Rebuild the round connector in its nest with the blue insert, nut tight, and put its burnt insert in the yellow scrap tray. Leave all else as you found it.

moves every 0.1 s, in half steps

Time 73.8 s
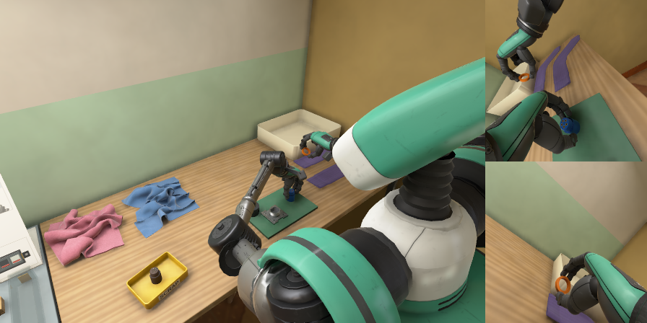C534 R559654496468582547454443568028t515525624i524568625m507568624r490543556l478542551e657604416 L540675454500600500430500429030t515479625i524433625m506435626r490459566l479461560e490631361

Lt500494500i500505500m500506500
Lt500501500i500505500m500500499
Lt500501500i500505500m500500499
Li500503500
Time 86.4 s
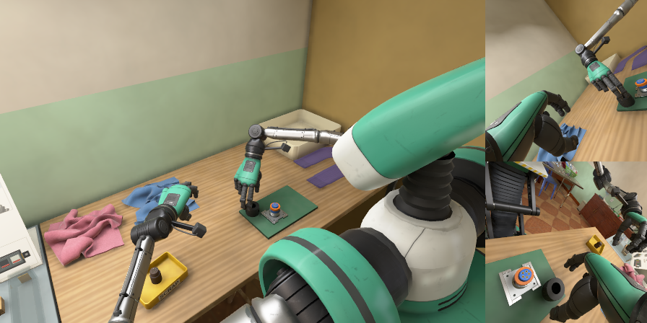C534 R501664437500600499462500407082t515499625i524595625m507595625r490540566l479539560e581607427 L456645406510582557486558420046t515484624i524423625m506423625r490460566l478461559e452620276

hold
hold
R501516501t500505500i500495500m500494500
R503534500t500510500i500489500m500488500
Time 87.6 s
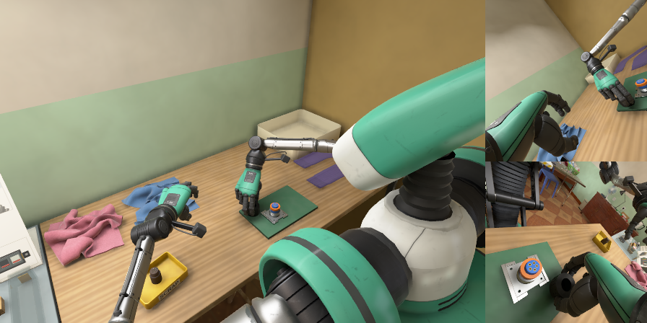C534 R502675437500600500462500407041t515517624i524573625m506574625r490540566l479539559e580612425 L457645406510582557486558420046t515484624i524423625m506423625r490460566l478461559e452620276

Rt504543484i497478494m499479492r500500497l501500497
Rt504544483i497476493m500477492r500500497
Rt504540485r500500497l501501497
R500500500t503533490i498480495m500481494r500500497
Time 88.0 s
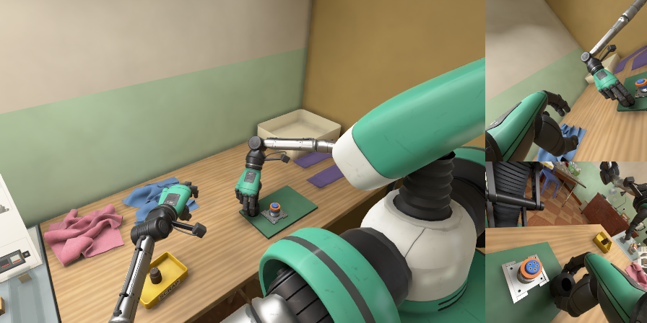C534 R502675437500600500463500407039t515519624i524572625m507573625r490540562l479539556e580612425 L456645406510582557486558420046t515484624i524423625m506423625r490460566l478461559e452620276

Rt502525493i498485497m499486496r500500497l500500498
Rt501517496i498490498m499490497r500500497l500500498
Rt500512498i499493499m500493499l500500498
Rt500509499i499494499m500494499r500501498l500501498
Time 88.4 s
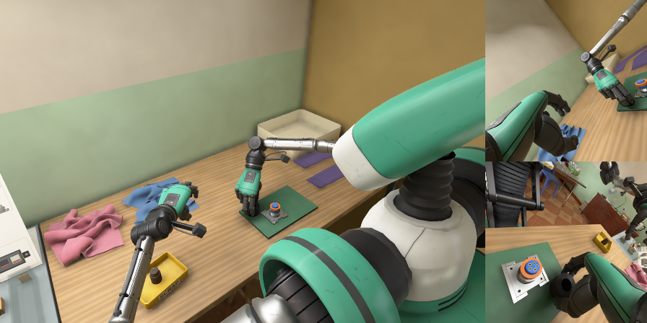C534 R502675437500600500463500407040t515517624i524572625m506573625r491540558l479540553e580612425 L457645406510582557486558420046t515484624i524423625m506423625r490460566l478461559e452620276

Rt500511499
R500492500500492500500t501517497i499492498m500492497l500501499
R500476500500482500500t501522496i499490498m500490497r499501499l500501499
R500452500500468500500t502523495i499489498m500489497e468470490
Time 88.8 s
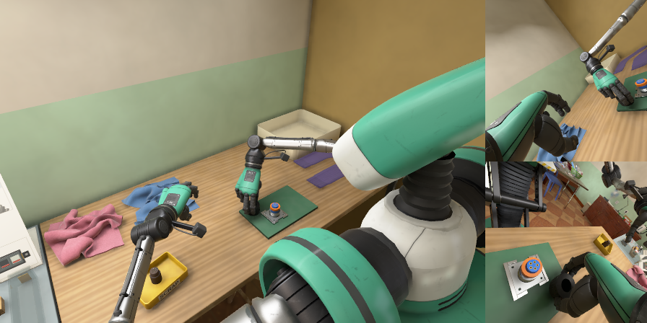C534 R502673437500600500468500405040t515517624i524571625m506572625r490541557l479541551e578611425 L457645406510582557486558419046t515484624i524423625m506423625r490460566l478461559e452620276

R500432500500454500500t502525495i498489498m500489497r499501499e452460480
R509432497500440500500t502526494i498488497m500488496r500502499e445462473
R523450492500428500500t502528493i498487497m500487496e452472477
R538472490499420499500t502529492i498486496m500486495
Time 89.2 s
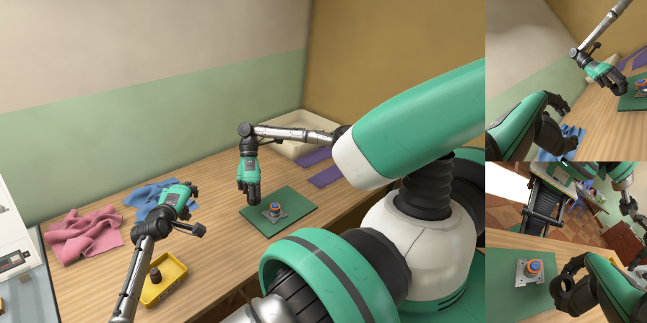C534 R504662437499600500507500400040t515517624i524572625m506572625r490543556l478541551e570604421 L456645406510582557486558420046t515484624i524423625m506423625r490460566l478461559e452620276

R550492490499416499500
R554500489499416499500t502528493
R554506489500418497500t502527494i498486497
R548506489500426497500t502526494i498487497m500487496e524488516
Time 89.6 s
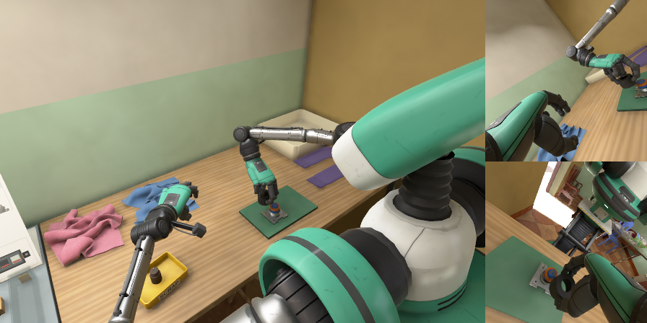C534 R514661435499600500560501420040t515517624i524571625m506572625r490543556l478541551e572603422 L457645406510582557486558420046t515484624i524423625m506423625r490460566l478461559e452620276

R540504489499438499500t502524495i498488498m500488497e523486514
R531502492499454499500t502521496i498489498m500490497e520488511
R523502495499468499500t501519496i499490498
R513502496500482497500t501517497i499491498m500491497
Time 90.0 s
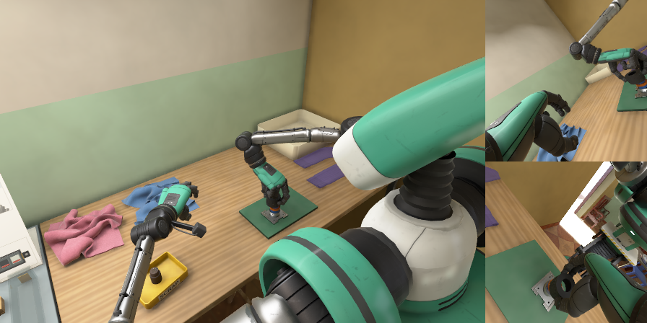C534 R520662433499600500584501446040t515517624i524572626m506572625r490543556l478541551e576600425 L457645406510582557486558420046t515484624i524423625m506423625r490460566l478461559e452620276

Rt501516497i499492498m500492497
R501500499t501518497i498491498m500491497
Rt502521496i498490498m500490497
Rt502525494i498488497m500488496
Rt502527494i498487497m500487496
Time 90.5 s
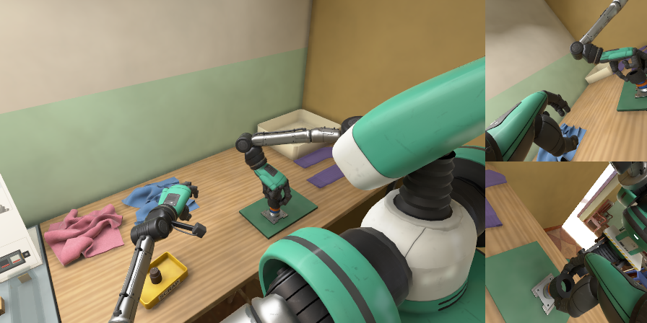C534 R521662433500600500586500448040t515517624i524572626m506572625r490543556l478541551e576600425 L456645406510582557486558420046t515484624i524423625m506423625r490460566l478461559e452620276

R503506500
R503514500
R503522500
R503526500
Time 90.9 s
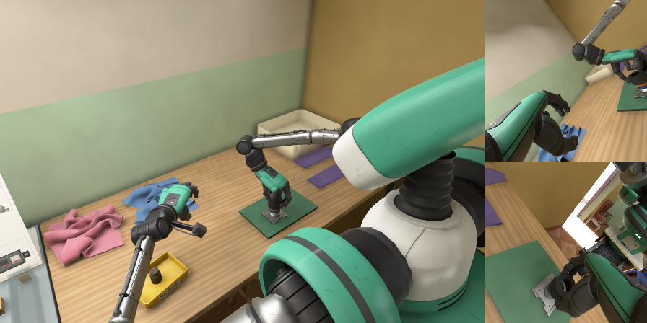C534 R521664433500600500585500448040t515517624i524571626m506572625r490543556l478541551e576602425 L456645406510582557486558420046t515484624i524423625m506423625r490460566l478461559e452620276

R501526501t502525494m500488496
R500524500
R500520500
R500514500
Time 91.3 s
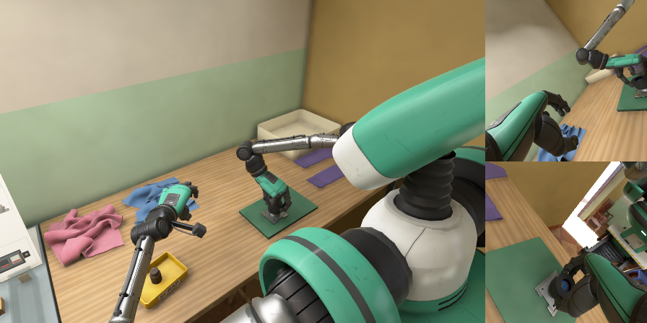C534 R522670433500600500585500448040t515517624i524571626m506572625r490543556l478541551e576604424 L456645406510582557486558420046t515484624i524423625m506423625r490460566l478461559e452620276

R500506500
hold
R501500499
hold
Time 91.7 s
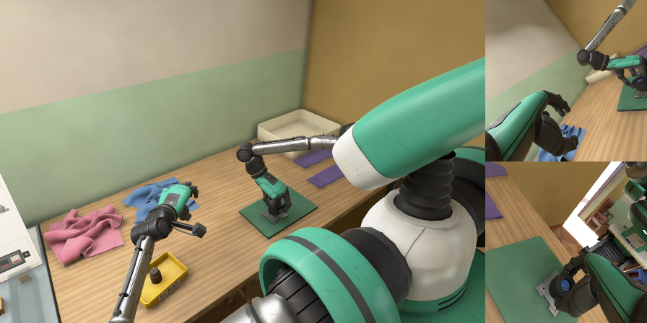C534 R522671433500600500585500448040t515517624i524571626m506572625r490543556l478541551e576605424 L456645406510582557486558420046t515484624i524423625m506423625r490460566l478461559e452620276

hold
Rt502521496i499489498m500490497
R500500500t501519497i499491498m500491498
R500502500t501518497
R500504500t501517497
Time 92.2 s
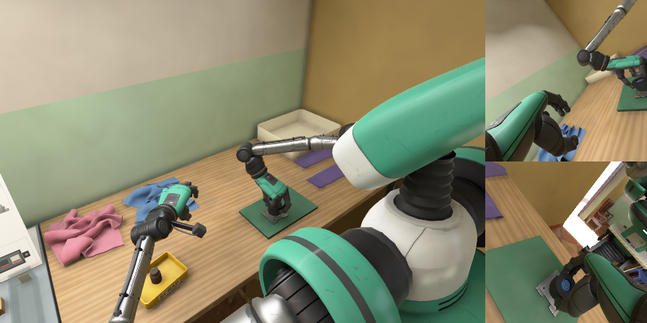C534 R522671433500600500585500448040t515517624i524572626m506572625r490543556l478541551e576605424 L457645406510582557486558420046t515484624i524423625m506423625r490460566l478461559e452620276

R500506500i499492498m500492497
R500504500t501519496i498491498m500491497
R501504499500524500500t502522496i498489498m500489497
R501504499501566501500t502529492i498485496m500486495
R500504497500600503500t503533491i498484496m500484495
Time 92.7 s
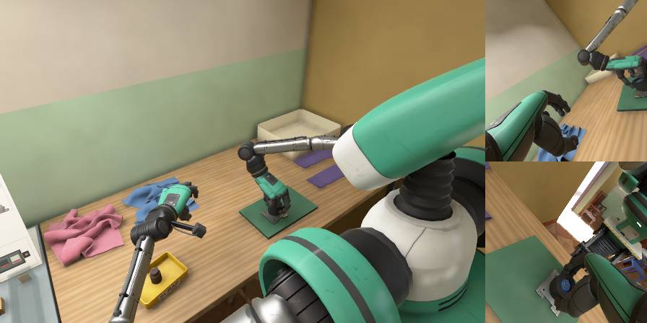C534 R521671433500600501574500433040t515517624i524571625m506572625r490543556l478541551e578606425 L456645406510582557486558420046t515484624i524423625m506423625r490460566l478461559e452620276

R500504497499612501500m500485495
R500504497499614501500t503531492
R499504496500614500500t503529493i498486497m500487496
R499504496500614500500t502525494i498488497m500489496
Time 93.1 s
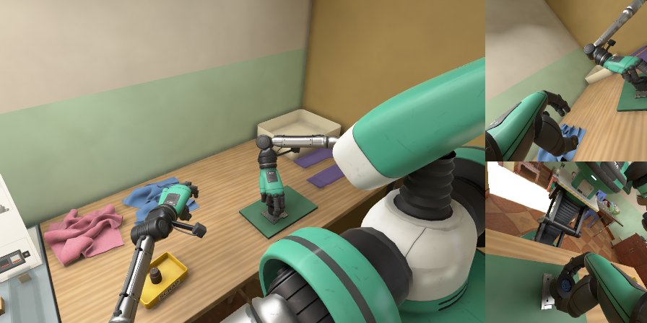C534 R521671433500600501506501400040t514517624i524571625m506572625r490543556l478541551e593611430 L457645406510582557486558420046t515484624i524423625m506423625r490460566l478461559e452620276

R499506496499616501500t502522495i498490497m500490497
R500506497500616503500t502520496i498492498m500492498
R500504497501616501500t503519497
R499504499500614500500t504528494i499489498m500489497
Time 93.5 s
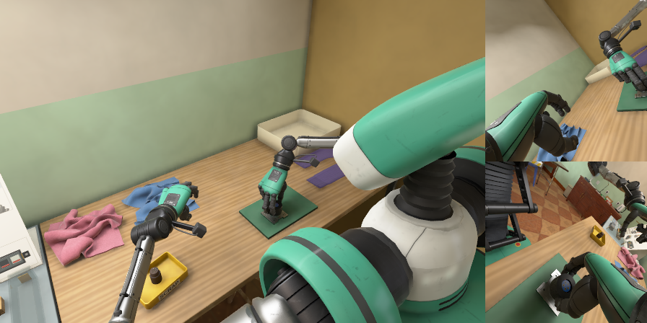C534 R521671433500600501433501426040t513516624i523571625m506572625r490543556l478541551e614613431 L457645406510582557486558420046t515484624i524423625m506423625r490460566l478461559e452620276

R499504499499614501500t505532492i499486497m500486496
R501504499500612503500t505533492
R500506497501610501500t504530493
R500506497500606500500t505528494i497487497m500487496
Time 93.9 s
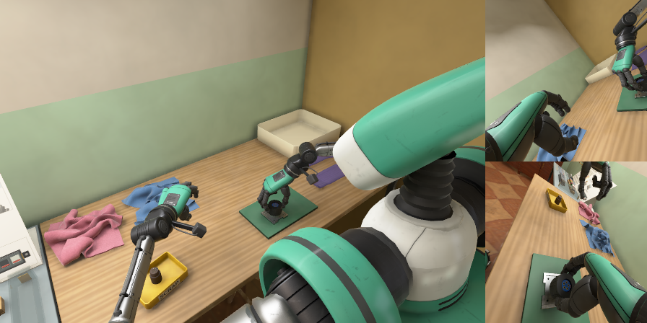C534 R520671433501600501400501494039t513517624i524571625m507572625r490543556l478541551e627610430 L457645406510582557486558420046t515484624i524423625m506423625r490460566l478461559e452620276

R500504497500608500500t505524494i497489497m500488496
R500506497500612500500t505520496i498491498m500490497
R500504500503614500500t505518497i499491498m500491497
R500504500503614500500t504521496i499489498m500489497
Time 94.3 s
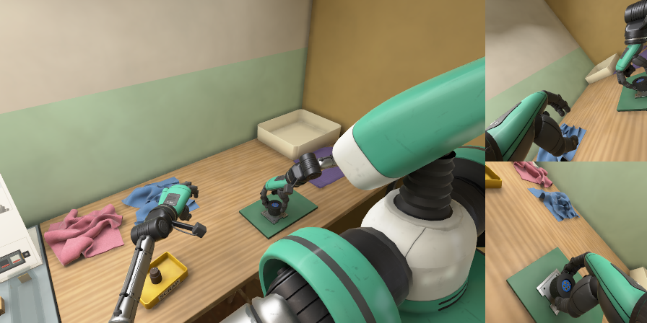C534 R520671434500600500424500565040t514517624i524571625m507572625r490543556l478541551e624614430 L457645406510582557486558420046t515484624i524423625m506423625r490460566l478461559e452620276

R500506500503614500500t504525494i498488497m500488496
R500504500501614499500t504527494i498487497m500487496
R500504500501614499500
R500504500501614499500t504529493i498486497m499486496
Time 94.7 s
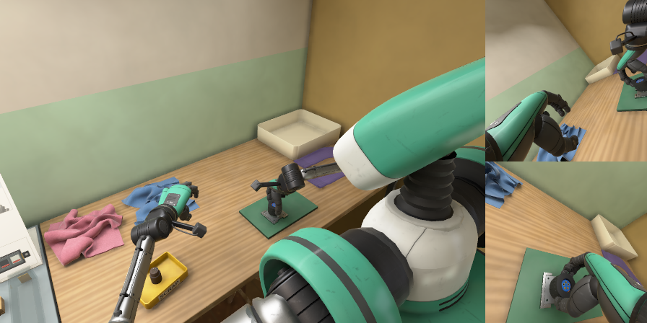C534 R521671434499600499492501600040t515517624i524571625m507572625r490543556l478541551e607622429 L457645406510582557486558420046t515484624i524423625m506423625r490460566l478461559e452620276

R500504500501614499500
R500504500501614499500t504528493
R501504501503616497500t504527494i498487497m500487496
R504502504503616497500t504525495
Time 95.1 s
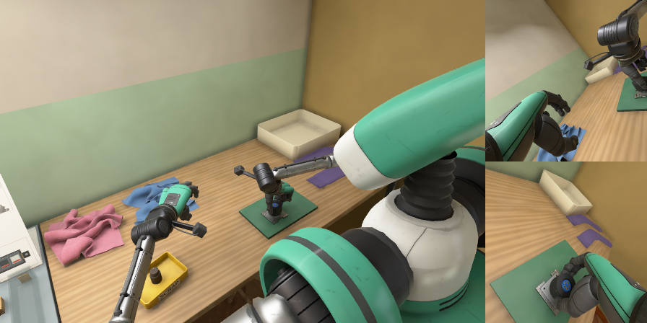C534 R521671434499600500565501576040t514517624i524571625m506572625r490543556l478541551e588615428 L457644406509582557486558420046t515484624i524423625m506423625r490460566l478461559e452620276

R503500503501600499500t504524495i498488497m501488496
R503500503500558500500t504522495i498489497m500489496
R501502504500522500500t504521496m500489497
Rt504522496
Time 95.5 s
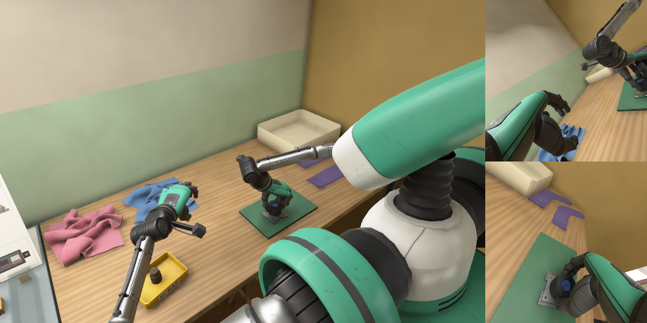C534 R521671434500600500592500540040t514516624i523571625m506572625r490543556l478541551e580608426 L456645406510582557486558420046t515484624i524423625m506423625r490460566l478461559e452620276

Rt505528493i499488497m500488496
Rt504526494i499489497m500489496
Rt502511499i499495499m500495499
R500500503t500499500i499500500m500501500
Rt500498500i500501500m500501500
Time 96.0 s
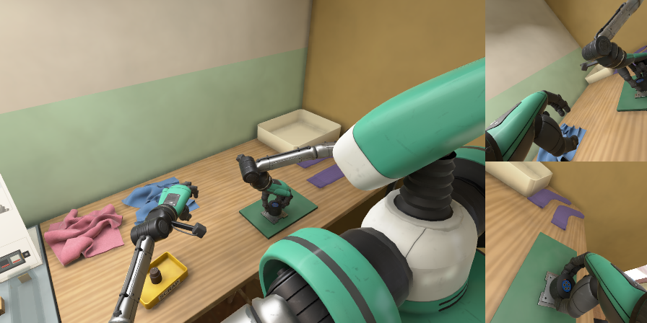C534 R521671434500600500592500540043t514515624i523572625m506573625r490543556l478541551e580608426 L457645406510582557486558420046t515484624i524423625m506423625r490460566l478461559e452620276

R501500501500496500500t500498500i500502500m500502500
R501500501499464499500t501498500i500502500m500502500
R500500500499422499500t501496500i500505500m500505500
R501500499500396500500t501494500i500509500m500508500r500499502l501498503
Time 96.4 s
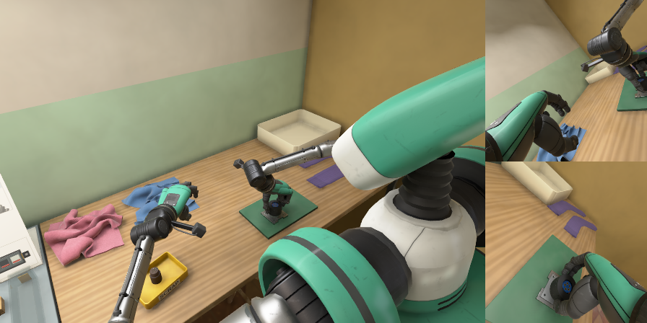C534 R521671434500600500573500569050t514511624i523576625m506577625r490543556l478541551e583606428 L456645406510582557486558420046t515484624i524423625m506423625r490460566l478461559e452620276

R501500499500388500500t500497500m501507500r500498506l500498505
R501502499499388499500t500501500r500499504l500499504
R501502499497388500500r500499506l500500502
R501500499497388500500i501501500r500499505l500500502
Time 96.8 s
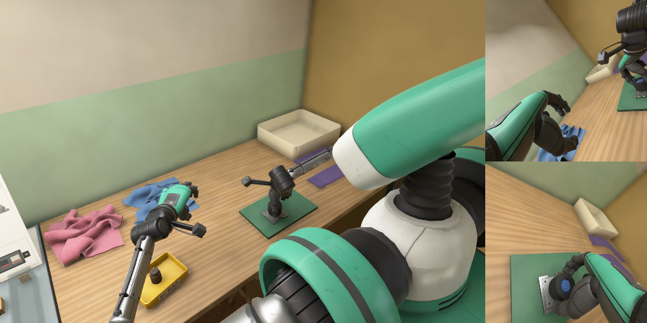C534 R521672434501600500503500600057t515510624i523582625m507582625r490541563l478540556e597601432 L456645406510582557486558420046t515484624i524423625m506423625r490460566l478461559e452620276

R501500499499388501500r500498503
R500500497499388501500r500500502
R500500497497388500500r500500501l501500502
R500500500497388500500
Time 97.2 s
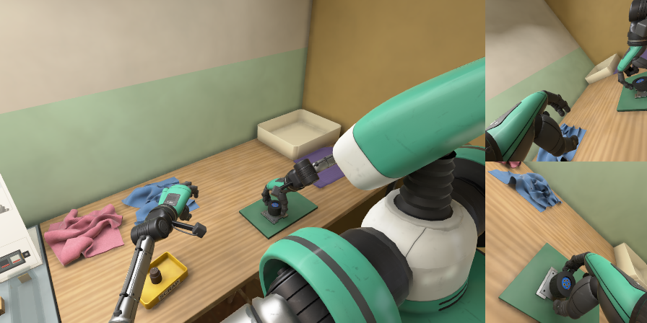C534 R521672434502600501431501572057t515511624i524582625m507582625r490540566l479539558e616598433 L457645406510582557486558420046t515484624i524423625m506423625r490460566l478461559e452620276

R500502500496388501500
R501500501497396503500l500500501
R500498503497404503500
R499496504497412503500
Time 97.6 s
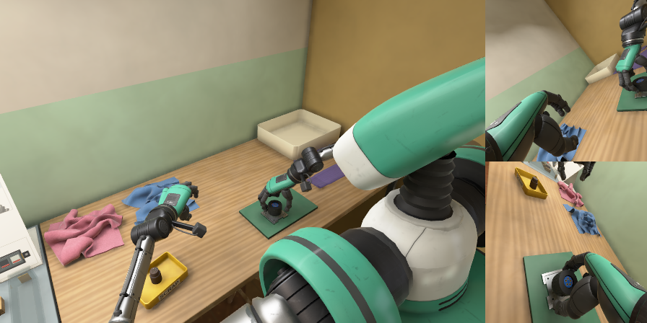C534 R522672433501600501400501509057t515511624i524582625m507582625r490540566l479539559e625594432 L457645406510582557486558420046t515484624i524423625m506423625r490460566l478461559e452620276

R496496504497416503500
R497498503496408501500
R497498500496396501500
R499498499496388501500
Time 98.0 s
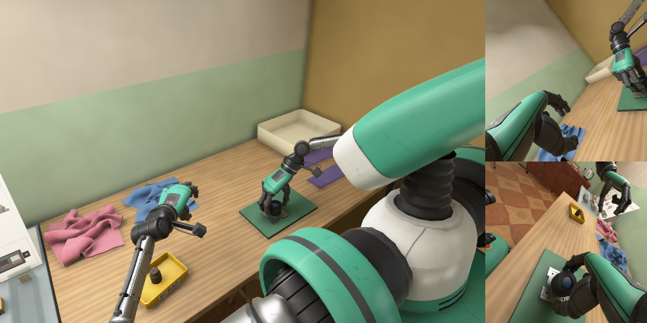C534 R521672434500600501416501445057t515511624i524582625m507582625r490540566l479539559e620600433 L457645406510582557486558419046t515484624i524423625m506423625r490460566l478461559e452620276

R499498499497386500500
R497498500497386500500
R497498500499386499500
R499498499499388499500
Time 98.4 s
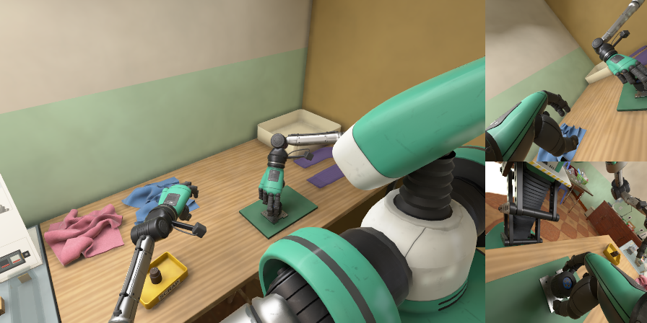C534 R521672434499600500480500402057t515511624i524582625m507582625r490540566l479539559e602607432 L456645406510582557486558419046t515484624i524423625m506423625r490460566l478461559e452620276

R499498499500388497500
R499496499500388497500
R499496501500386497500
R499496501500386497500
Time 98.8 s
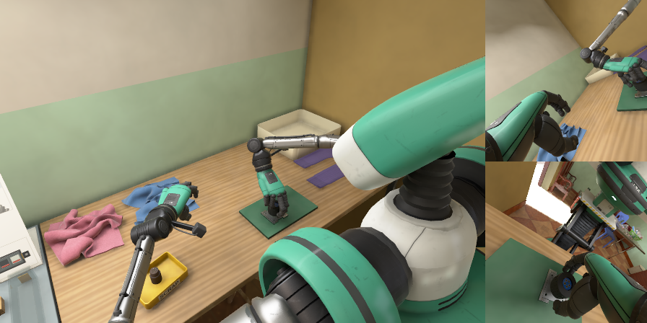C534 R521672434498600499555500416057t515511624i524582625m507582625r490540566l479539559e583608427 L456645406510582557486558419046t515484624i524423625m506423625r490460566l478461559e452620276

R500498500501390496500
R500498500503422497500
R500498500503464497500
hold
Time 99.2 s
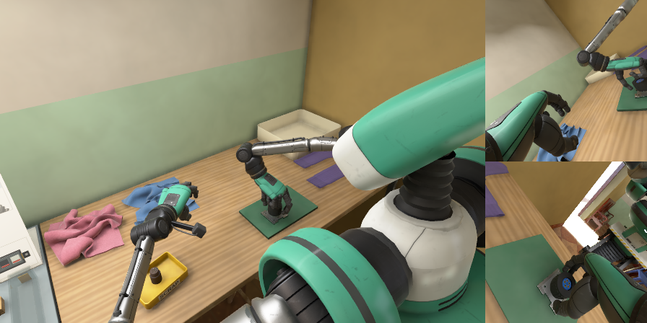C534 R521672433499600499586500449057t515511624i524582625m507582625r490540566l479539559e575606424 L456645406510582557486558420046t515484624i524423625m506423625r490460566l478461559e452620276

hold
hold
Rt500505500i500495500m500495500
Rt500510500i500490500m500490500
Rt501508500i499496500m500496500
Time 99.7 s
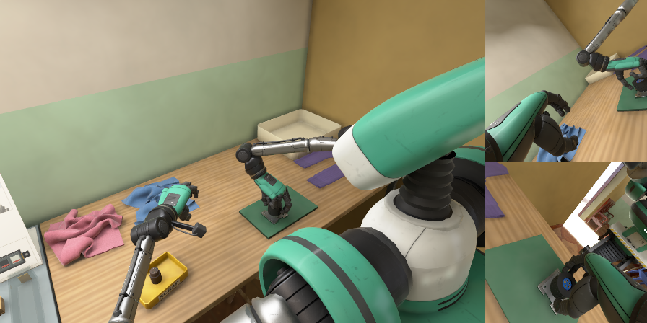C534 R521671434500600500586500448048t515515624i524578625m507578625r490540566l479539559e575606424 L456645406510582557486558420046t515484624i524423625m506423625r490460566l478461559e452620276

Rt501500500i500499500m500499500
Rt501509498i499495499m500494498
R501502499t502527493i499485497m499485495r500500497l500500498
R501504499500518500500t504542485i498478495m499478493
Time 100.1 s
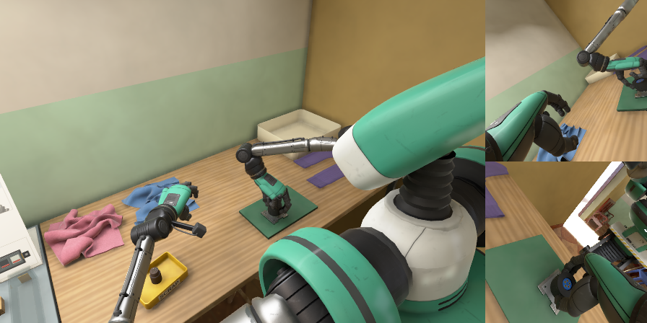C534 R521672434500600500585500448040t516519624i524574625m506575625r490540564l479539558e575606424 L456645406510582557486558420046t515484624i524423625m506423625r490460566l478461559e452620276

R501504499500558500500t504543483i498478494m499478492r500500497l501500497
R501506499500594500500t504544482i497477494m499477492r500500497
R501506499500610503500r500500497l501501498
R500506497500614503500t503540485i497479495m500479493r500500497l500500498
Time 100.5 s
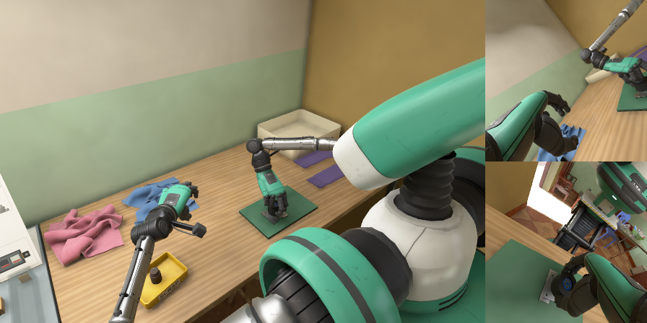C534 R521672434500600500538501408039t516520624i524574625m505574625r490540561l479540555e582610426 L457645406510582557486558420046t515484624i524423625m506423625r490460566l478461559e452620276

R500504497501614501500t502536487i498481495m501481494r500500497l500500498
R500504497500614500500t501530491i498484497m501484496l500500498
R500506497499614501500t501524494i498487498m500487497r500501497l500501498
R500506497500614503500t500520496i498490499m499489498l500501498
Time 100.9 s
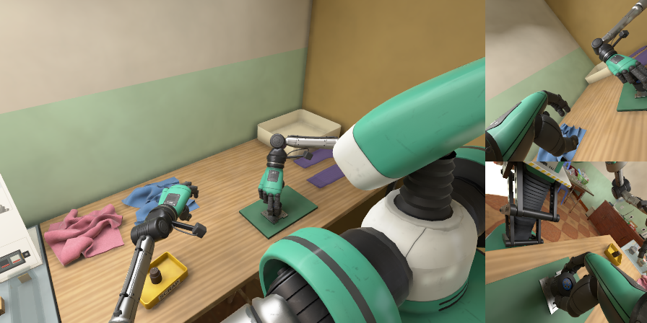C534 R521671433500600500461500408040t515519624i524573625m507574625r490541558l479540553e602614431 L457645406510582557486558420046t515484624i524423625m506423625r490460566l478461559e452620276

R499504499501614501500t500518496i499492498m499491498
R500504500501614501500t500516497i499493499m500492499r499501499l500501499
R500506500501614501500t501519496i499492498m500492498
R500506500501614501500t502527493i498488497m500487496r499502500
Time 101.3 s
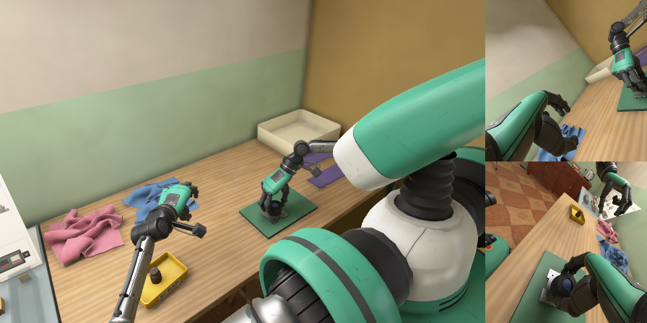C534 R521671433501600501407501462041t515518624i524573625m506574625r490542556l478542551e622614430 L457645406510582557486558420046t515484624i524423625m506423625r490460566l478461559e452620276

R501504499501612501500t504537488i498482496m499482494
R501504499501610501500t504540485i498481495m499480493r500501500
R501506499500610500500t504540485
R500506500501612499500t504538486
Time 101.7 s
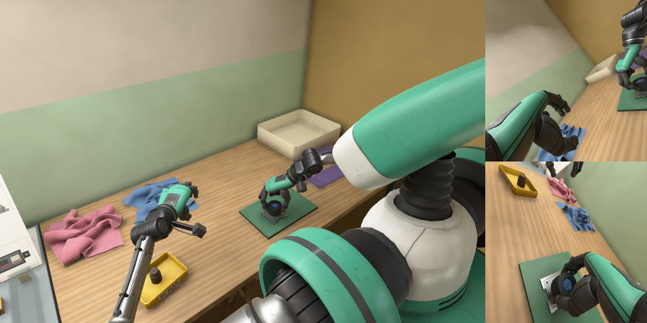C534 R521671433500600499407500537039t515520624i525573625m505575625r490543556l478542551e629613429 L456645406510582557486558420046t515484624i524423625m506423625r490460566l478461559e452620276

R500506500503614500500t504535488i497483496m500481494
R501506501503614500500t503531491i497485497m500484496r500501499
R501506501503614500500t502524494i498488498m501487497
R501506501503614497500t501521495i498489498m501488497
